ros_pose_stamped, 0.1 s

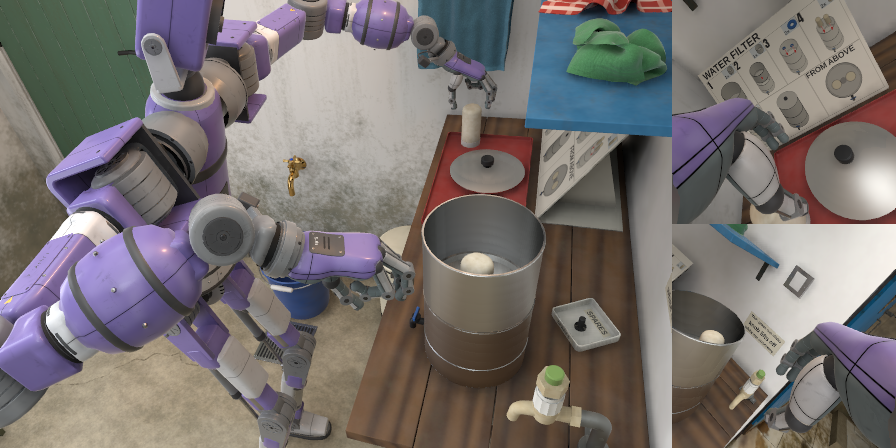R 414 -282 391, 30 9 -95, 91 26 31, 42, tips 15 18 124, 23 75 126, 6 75 125, -10 40 66. L 481 562 179, 7 0 -100, -100 -5 -7, 69, tips 15 -5 124, 24 -89 125, 6 -89 125, -10 -41 66. Base. Camera 538 -721 921, -26 70 -66, 96 25 -12
right_pose: {position: {x: 0.4139, y: -0.2823, z: 0.3913}, orientation: {x: 0.593, y: 0.789, z: 0.128, w: 0.094}}
right_gripper: {position: 0.0420}
right_thumb: {thumb_x: 0.0149, thumb_y: 0.0181, thumb_z: 0.1242}
right_index: {index_x: 0.0234, index_y: 0.0747, index_z: 0.1257}
right_middle: {middle_x: 0.0065, middle_y: 0.0755, middle_z: 0.1251}
right_ring: {ring_x: -0.0099, ring_y: 0.0402, ring_z: 0.0664}
left_pose: {position: {x: 0.4809, y: 0.5618, z: 0.1787}, orientation: {x: -0.724, y: 0.689, z: -0.027, w: 0.025}}
left_gripper: {position: 0.0687}
left_thumb: {thumb_x: 0.0149, thumb_y: -0.0049, thumb_z: 0.1242}
left_index: {index_x: 0.0237, index_y: -0.0885, index_z: 0.1251}
left_middle: {middle_x: 0.0059, middle_y: -0.0886, middle_z: 0.1253}
left_ring: {ring_x: -0.0101, ring_y: -0.0407, ring_z: 0.0657}
base: {forward: 0.0000, left: 0.0000, turn_left: 0.000}

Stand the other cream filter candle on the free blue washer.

right_pose: {position: {x: 0.4141, y: -0.2823, z: 0.3907}, orientation: {x: 0.593, y: 0.789, z: 0.127, w: 0.094}}
right_gripper: {position: 0.0417}
right_thumb: {thumb_x: 0.0151, thumb_y: 0.0179, thumb_z: 0.1242}
right_middle: {middle_x: 0.0064, middle_y: 0.0746, middle_z: 0.1252}
right_ring: {ring_x: -0.0099, ring_y: 0.0402, ring_z: 0.0665}
left_pose: {position: {x: 0.4810, y: 0.6110, z: 0.1627}, orientation: {x: -0.754, y: 0.657, z: -0.010, w: 0.015}}
left_gripper: {position: 0.0690}
left_thumb: {thumb_x: 0.0150, thumb_y: -0.0054, thumb_z: 0.1241}
left_index: {index_x: 0.0236, index_y: -0.0887, index_z: 0.1251}
left_middle: {middle_x: 0.0059, middle_y: -0.0887, middle_z: 0.1253}
left_ring: {ring_x: -0.0101, ring_y: -0.0407, ring_z: 0.0658}
base: {forward: -0.0002, left: 0.0000, turn_left: 0.000}
